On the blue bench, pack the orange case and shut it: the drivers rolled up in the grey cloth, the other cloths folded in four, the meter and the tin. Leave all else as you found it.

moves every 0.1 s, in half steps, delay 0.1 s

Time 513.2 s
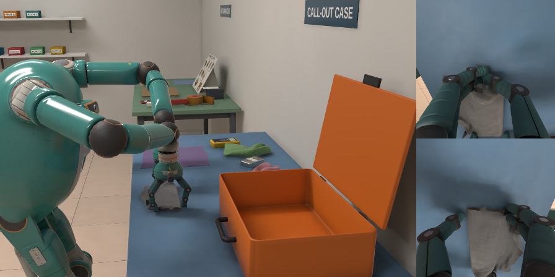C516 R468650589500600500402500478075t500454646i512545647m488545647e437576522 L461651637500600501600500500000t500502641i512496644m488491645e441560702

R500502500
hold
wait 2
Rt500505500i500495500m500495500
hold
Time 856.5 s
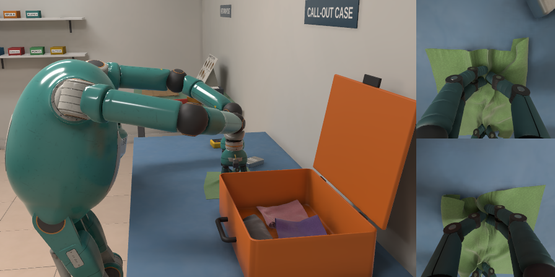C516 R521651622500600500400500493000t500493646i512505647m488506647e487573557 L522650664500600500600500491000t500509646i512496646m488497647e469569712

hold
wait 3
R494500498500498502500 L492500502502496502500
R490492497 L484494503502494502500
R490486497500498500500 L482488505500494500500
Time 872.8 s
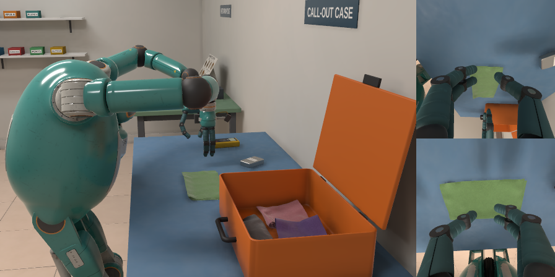C516 R498621641500600500513500401030t500476645i512523646m488523646e490556566 L485621696505594466599499513030t500524645i512477647m488477646e424549761

hold
R500504500t500495500i500505500m500505500
R496526502t500491500i500509500m500509500
R492550504
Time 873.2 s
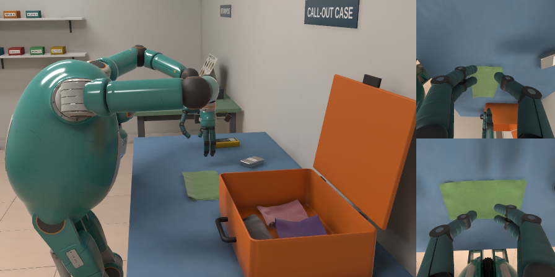C516 R498622641500600500513500401032t500475645i512524646m488523646e490556566 L485621696505594466599499513030t500524645i512477647m488477646e424549761

R490560503
R490560505
R490560505
R492558504500502500500
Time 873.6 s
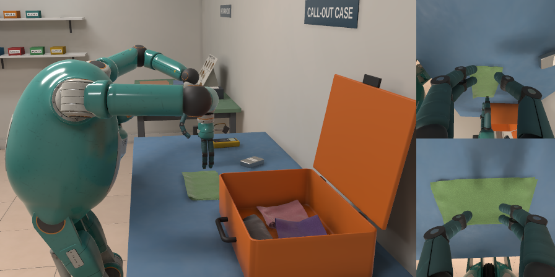C516 R496634642500600500513500401048t500467645i512532646m488531646e490563568 L485621696505594466599499513030t500524645i512477647m488477646e424549761

R494548502
R498538500
R500534500
R500532500
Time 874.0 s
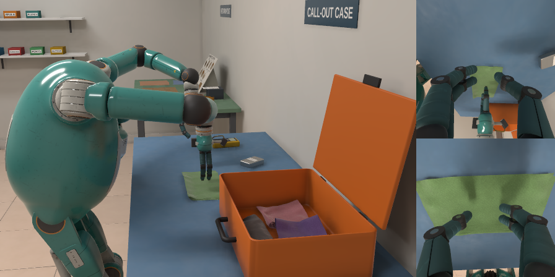C516 R495644642500600500512500401048t500467645i512532646m488532646e489569569 L485621696505594466599499513030t500524645i512477647m488477646e424549761

R500520500
hold
hold
hold
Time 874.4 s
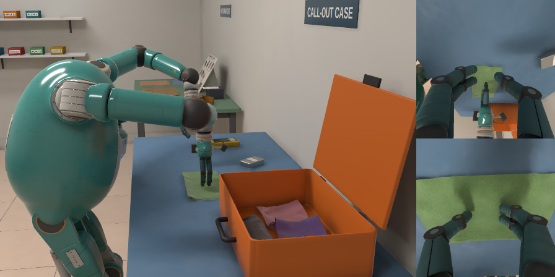C516 R495649642500600500513500401048t500467645i512532646m488532646e489572570 L485621696505594466599499513030t500524645i512477647m488477646e424549761

R500502500
R500504500
R500506500
R500506500
R500506500
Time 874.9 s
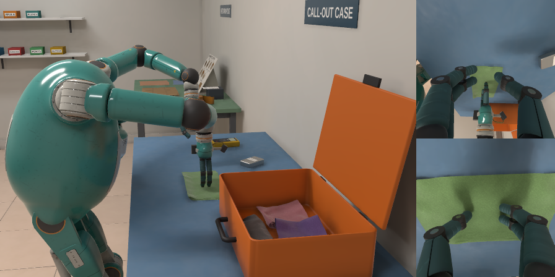C516 R495650642500600500512500401048t500467645i512532646m488532646e489572570 L485621696505594466599499513030t500524645i512477647m488477646e424549761

R500506500
R500506500
R500506500
hold
R500508500
Ri500500501
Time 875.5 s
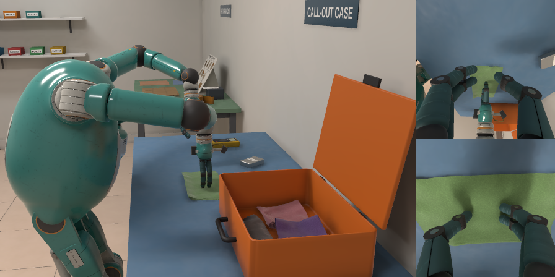C516 R495651643500600500512500401048t500467645i512532646m488532646e489573570 L485621696505594466599499513030t500524645i512477647m488477646e424549761

Rm500500501
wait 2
Rt500504500i500495500m500495500
R500506498
Rt500504500i500495500m500495500
R500504500t500504500i500495500m500495500
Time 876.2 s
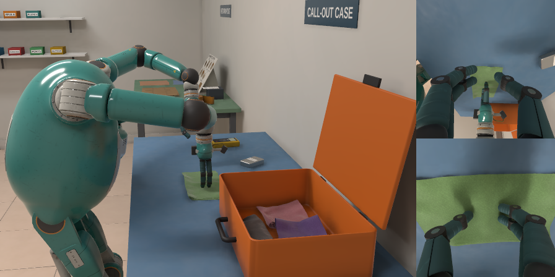C516 R495651642500600500512500401043t500469645i512529647m488529647e489573570 L485621696505594466599499513030t500524645i512477647m488477646e424549761

Rt500504500i500495500m500495500
R500506500t500504500i500495500m500495500
Rt500504500i500495500m500495500
Rt500504500i500495500m500495500
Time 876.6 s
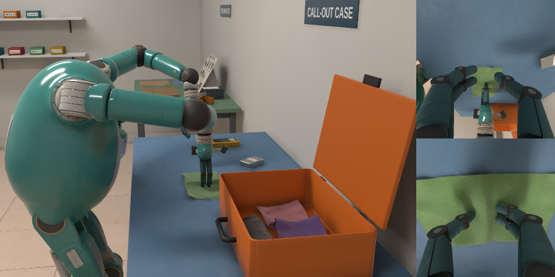C516 R495651643500600500513500401035t500473645i512525646m488525646e489573570 L485621696505594466599499513030t500524645i512477647m488477646e424549761

Rt500504500i500495500m500495500
Rt500504500i500495500m500495500
Rt500504500i500495500m500495500
Rt500504500i500495500m500495500
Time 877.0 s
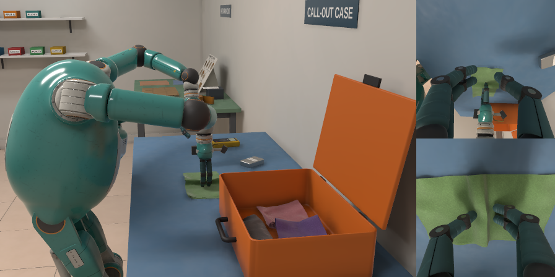C516 R495651643500600500513500401027t500476645i512520647m488521647e489573570 L485621696505594466599499513030t500524645i512477647m488477646e424549761

Rt500504500i500495500m500495500
Rt500504500i500495500m500495500
Rt500504500i500495500m500495500
Rt500504500i500495500m500495500
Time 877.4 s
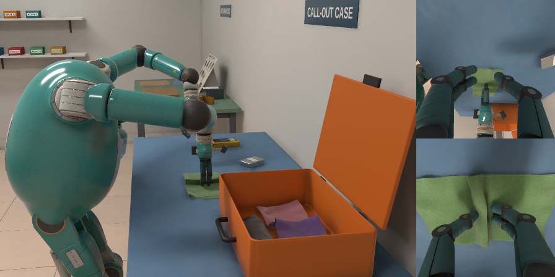C516 R495651643500600500513500401020t500480645i512516647m488517647e489573570 L485621696505594466599499513030t500524645i512477647m488477646e424549761

Rt500504500i500495500m500495500
Rt500504500i500495500m500495500
Rt500504500i500495500m500495500
Rt500504500i500495500m500495500
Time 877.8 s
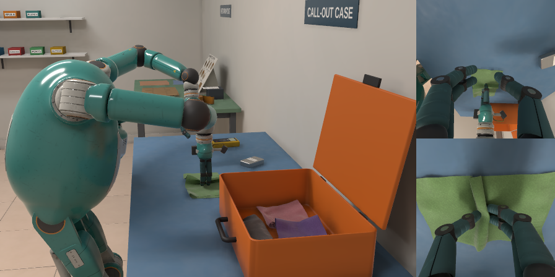C516 R495651643500600500513500401010t500484645i512510647m488511647e489573570 L485621696505594466599499513030t500524645i512477647m488477646e424549761

Rt500504500i500495500m500495500
Rt500501500i500494500m500495500
Rt500500499i500498500m500494500
Rt500500499i500499499m500494499
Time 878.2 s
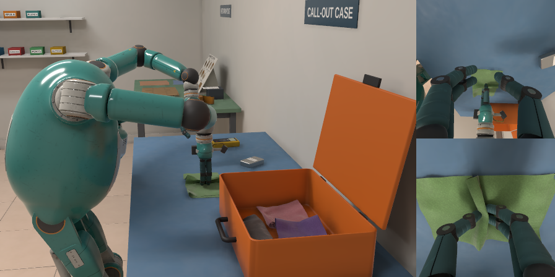C516 R495650643500600500512500401006t500484646i512508648m488508647e489573570 L485621696505594466599499513030t500524645i512477647m488477646e424549761

Rm500494499
R500506500t500505498i500495498m500497498
Rt500513495i500489496m500492496
Rt500520492i500483493m500486493
